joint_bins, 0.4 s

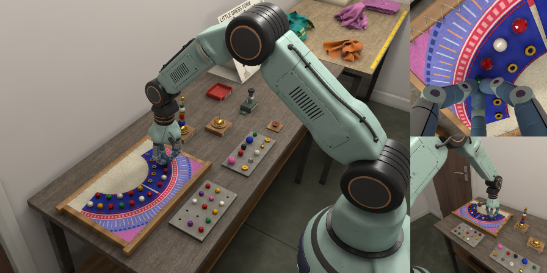R joints 24 41 90 4 42 -33, 488 -225 859, -1 0 -100, 99 11 -1, 2, tips 0 -9 146, 8 5 147, -8 4 147. Torso joints 278. Base. Camera 244 612 1646, 11 -77 -62, -98 -18 5

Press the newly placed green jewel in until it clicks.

128 133 126 128 125 128 0 128 131 126 123 124 124 134 125 125 128 128 128 128
